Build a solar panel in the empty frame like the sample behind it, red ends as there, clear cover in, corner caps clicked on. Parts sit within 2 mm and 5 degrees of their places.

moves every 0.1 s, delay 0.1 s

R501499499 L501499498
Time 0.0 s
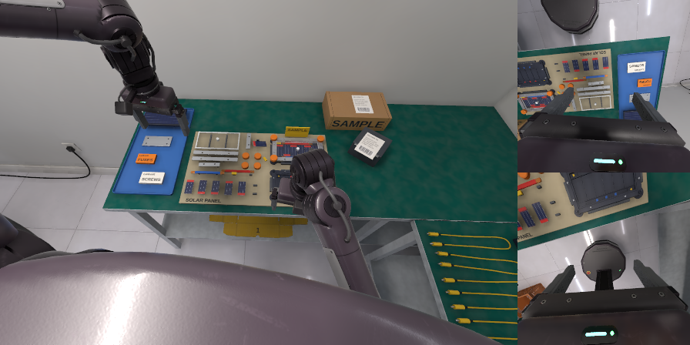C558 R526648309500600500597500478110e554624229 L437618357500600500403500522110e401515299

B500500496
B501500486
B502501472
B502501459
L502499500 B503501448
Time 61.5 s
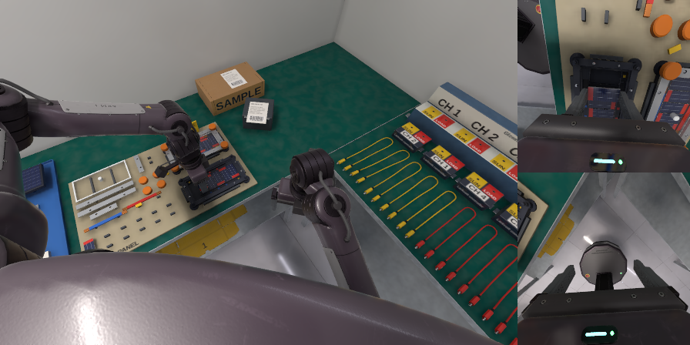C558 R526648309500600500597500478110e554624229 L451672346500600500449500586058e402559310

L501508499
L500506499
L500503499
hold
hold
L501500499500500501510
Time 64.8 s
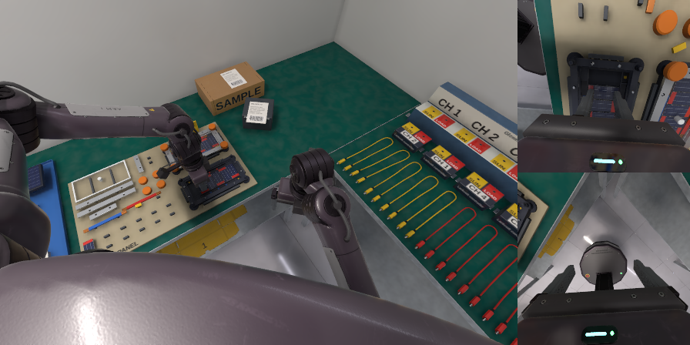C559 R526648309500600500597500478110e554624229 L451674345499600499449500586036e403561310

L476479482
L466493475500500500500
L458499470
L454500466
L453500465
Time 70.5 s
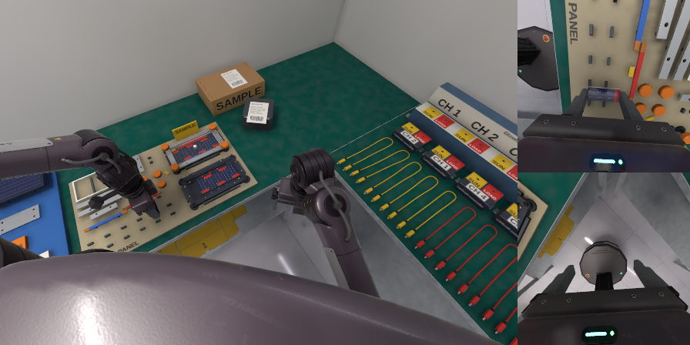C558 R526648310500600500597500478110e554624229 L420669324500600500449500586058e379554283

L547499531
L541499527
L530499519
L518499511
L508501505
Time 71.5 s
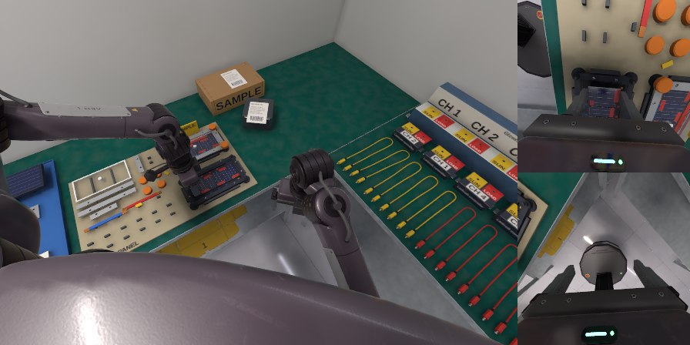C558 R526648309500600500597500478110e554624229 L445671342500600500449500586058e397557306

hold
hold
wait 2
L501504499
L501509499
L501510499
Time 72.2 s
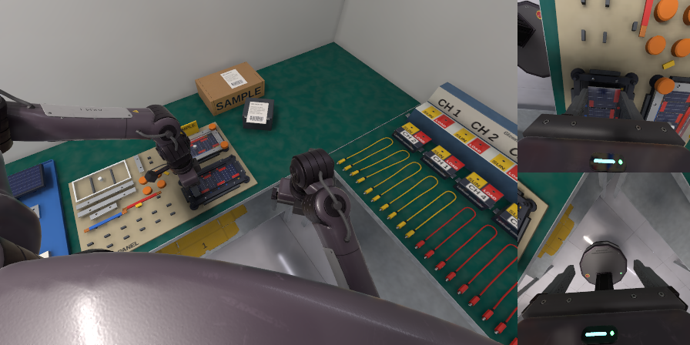C558 R526648310500600500597500478110e554624229 L445673342500600500449500586058e397558306

L501508499
L500505499
L500503499
hold
hold
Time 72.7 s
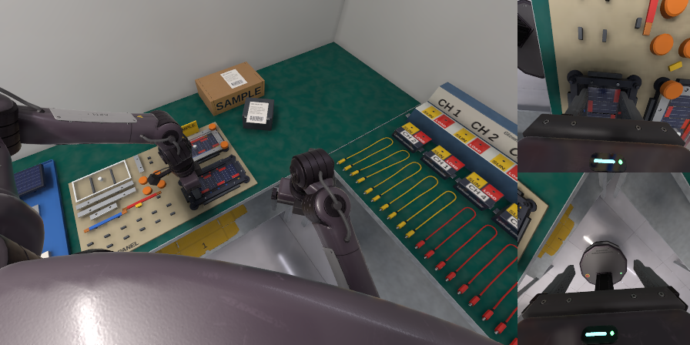C558 R526648309500600500597500478110e554624229 L445676342500600500449500586058e399560307

L501499499500500500510
L501499499500500500505
hold
hold
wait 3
L500495499
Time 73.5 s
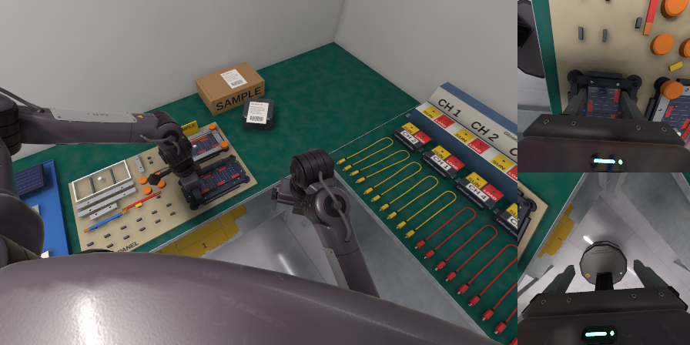C558 R526648309500600500597500478110e554624229 L445676342500600500449500586063e399560307

L500491499500500500473
L501493499
L501497498
hold
hold
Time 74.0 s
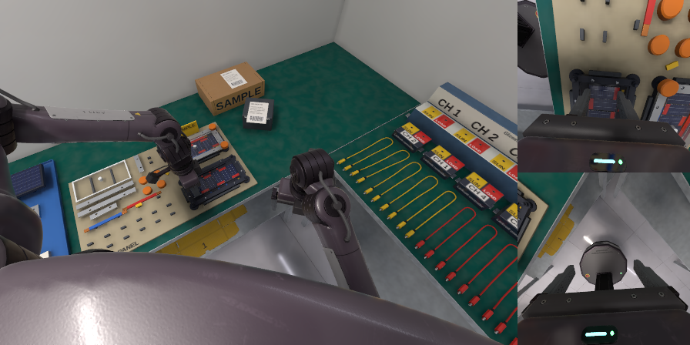C558 R526648309500600500597500478110e554624229 L445674342500600500449500586042e398559307

hold
hold
L501503499
L501507499e506501505
L500507499
L500505499
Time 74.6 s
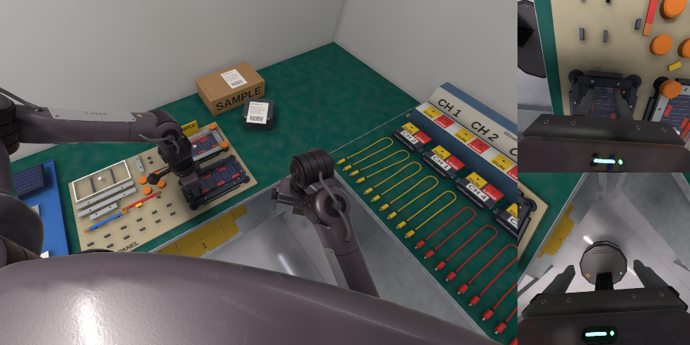C558 R526648309500600500597500478110e554624229 L445676342500600500449500586036e399559308

L500506499
L500506499
hold
L500506499
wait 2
L500501499
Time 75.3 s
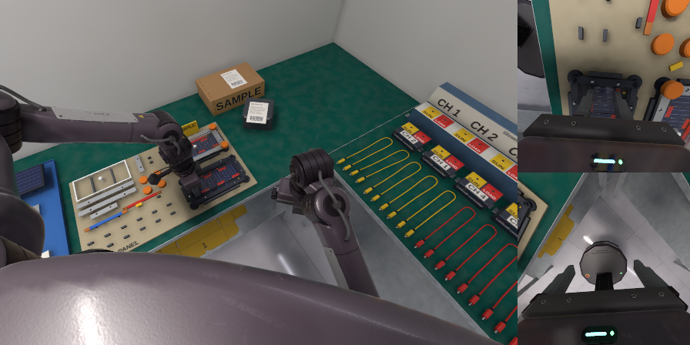C558 R526648310500600500597500478110e554624230 L445676343500600500449500586036e399559309

L500497499
L500490499
L500483497500500500481
L494476494
L485473492
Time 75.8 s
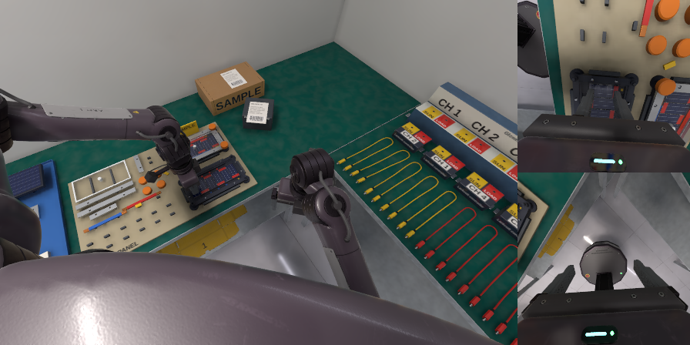C559 R526648309500600500597500478110e554624229 L444671341500600500449500586036e398558306

L472482487
L461494482
L451500478
L446500476
L444499475
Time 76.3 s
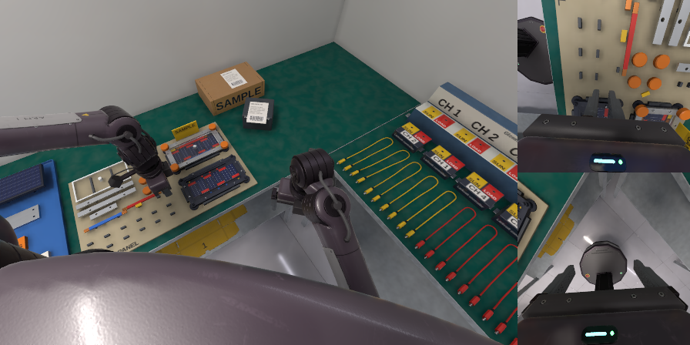C558 R526648309500600500597500478110e554624229 L424665333500600500449500586017e384554291

L445499475
L445499475
L446499476501499500500
L450500478
L456500480e497500472
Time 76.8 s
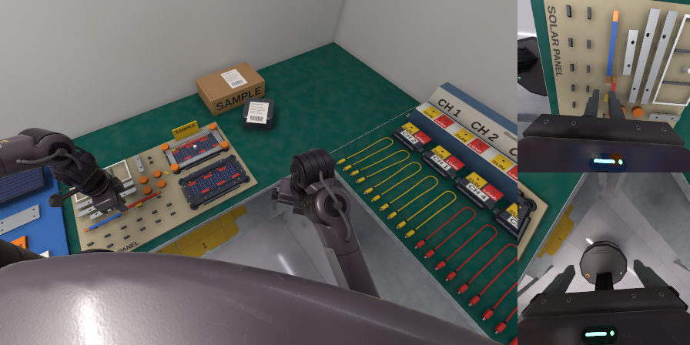C558 R526648310500600500597500478110e554624229 L393665320500600500448500586017e373552266

L469499486e498502481
L481499491
L491501495
L499502498
L501501499
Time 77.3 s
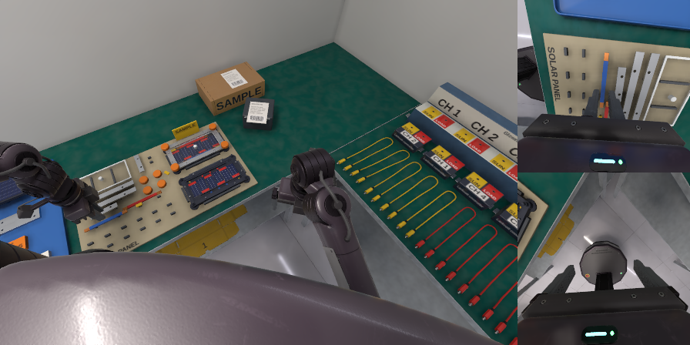C558 R526648310500600500597500478110e554624230 L380666315500600500448500586017e372552256

hold
hold
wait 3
L501509499
L501519498
L501519498
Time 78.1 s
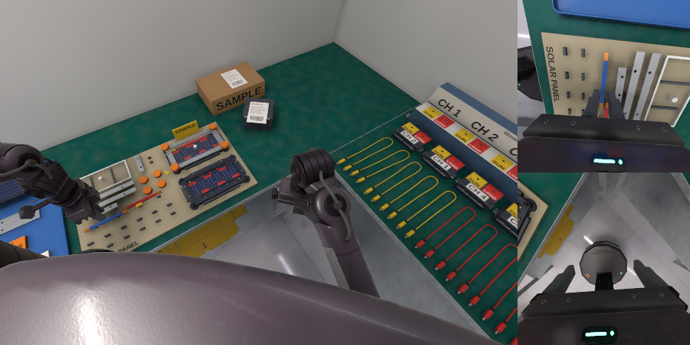C558 R526648310500600500597500478110e554624230 L380668315500600500448500586017e372552258

L501514499
L501509499
L501505498
hold
hold
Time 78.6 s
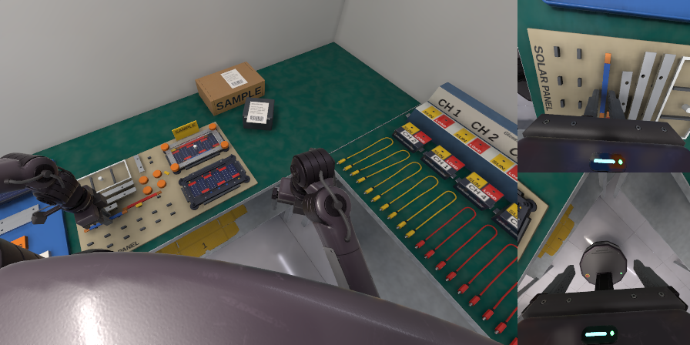C558 R526648310500600500597500478110e554624229 L380676315500600500448500586017e372552263

L500499499500500500490
hold
hold
L501499499
hold
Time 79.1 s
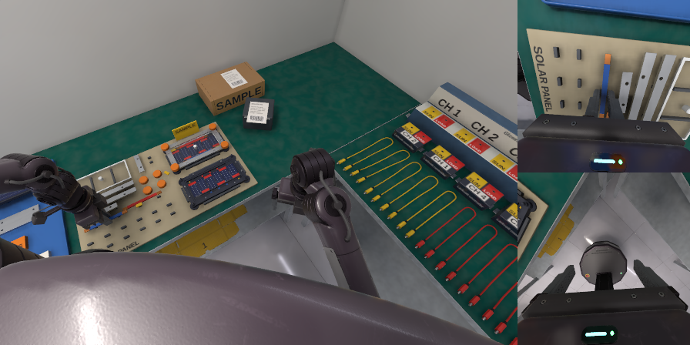C558 R526648310500600500597500478110e554624229 L380676315500600500448500586009e372552263

hold
hold
L501499499500500501497
hold
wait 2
L500495499
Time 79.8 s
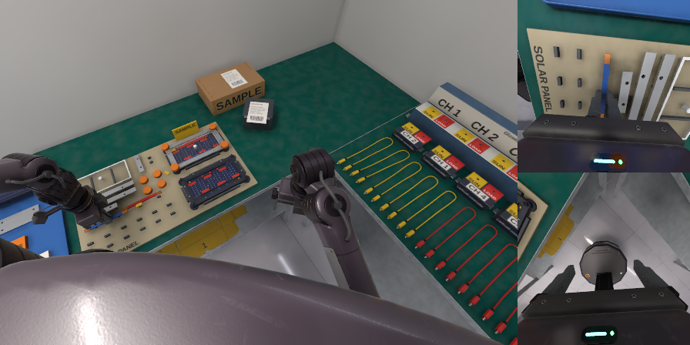C558 R526648310500600500597500478110e554624230 L380676315500600500448500586009e372552264

L502489499
L508482502500500499500
L516479504499500499500
L528486509499501499500
L539495513498500498500
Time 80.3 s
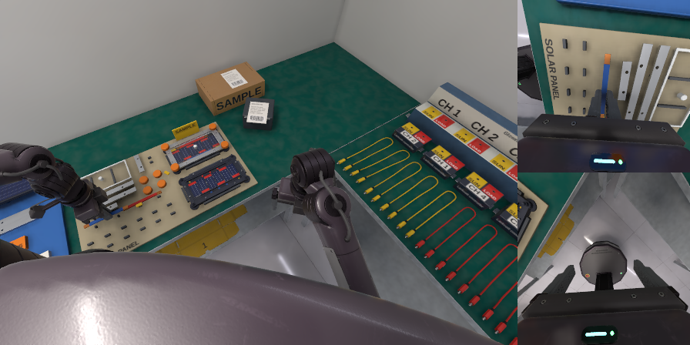C558 R526648310500600500597500478110e555624230 L385669317501600500448501586009e372552261

L548499516497500498500
L553499517497500498500
L555499517498500497500
L555499517498500497500
L555499517498500497500
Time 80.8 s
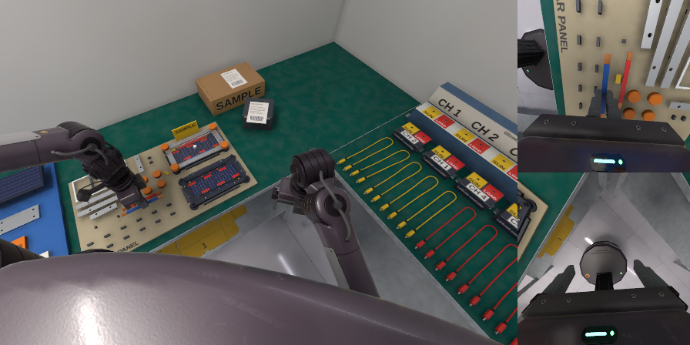C558 R526648310500600500597500478110e554624229 L413668326505600495449507586009e377553278

L555499518498500497500
L555499518498500498500
L555498518497501498500
L555498518497501497500
L554499517498500497500e535507533
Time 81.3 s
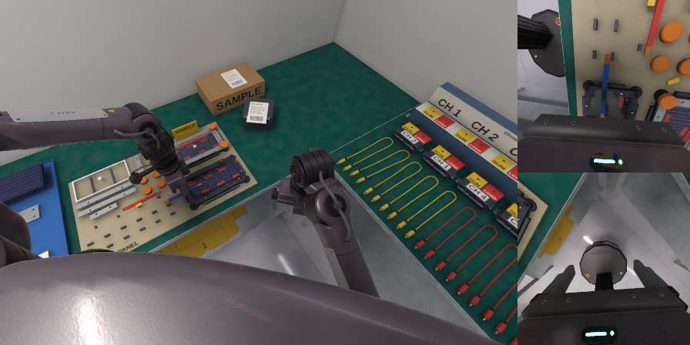C558 R526648310500600500597500478110e554624229 L443668336510599489450514585009e390557299

L550499516499500497500e535506529
L543498514499500498500e532506523
L530499509499500498500e524505516
L519500505
L509501502
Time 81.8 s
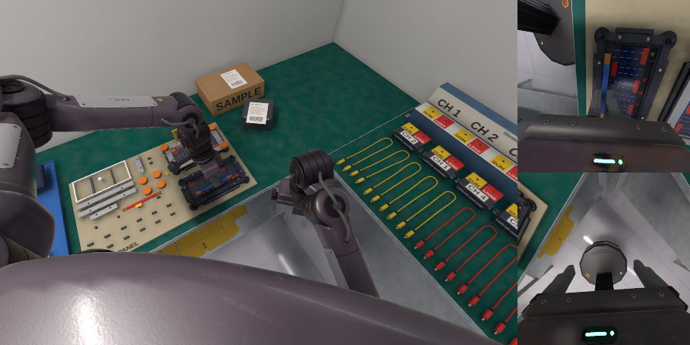C558 R526649309500600500597500478110e554624229 L465669344514598486451519585009e406561313

L503503499
L500503499
L500502499
hold
hold
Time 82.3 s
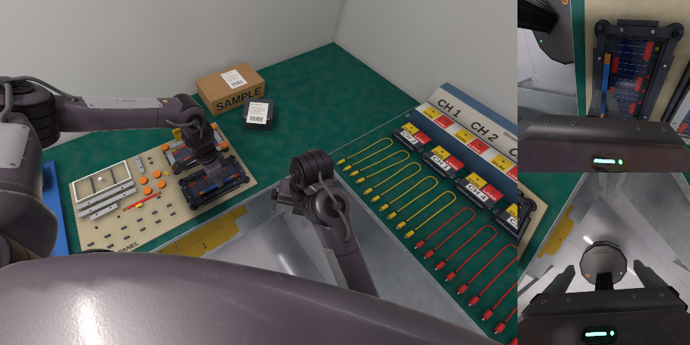C558 R526648309500600500597500478110e554624229 L467671344514598486451519585009e409562314

hold
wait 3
L501504499
L500509500499500501500
L500510499
L501507499
